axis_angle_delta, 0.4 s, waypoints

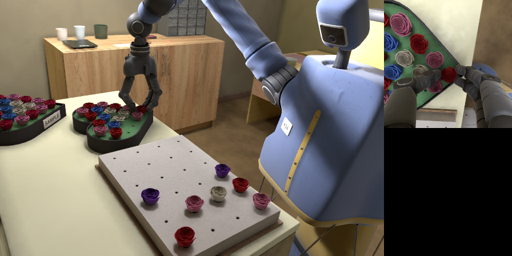R 620 -232 851, -1 -1 -100, -94 -35 2, 29, tips 0 -26 177, 15 25 178, -15 25 178. Base. Camera 750 730 1256, -28 -85 -44, -96 28 8

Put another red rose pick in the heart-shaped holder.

position: -0.1 0.0 -0.3; rotation: 0.77 -0.61 0.18 0.1; gripper: 1.4; thumb: 0.0 0.6 -0.2; index: 0.0 -0.4 -0.1; middle: 0.0 -0.5 -0.1
base: 0.0 0.0 0.0
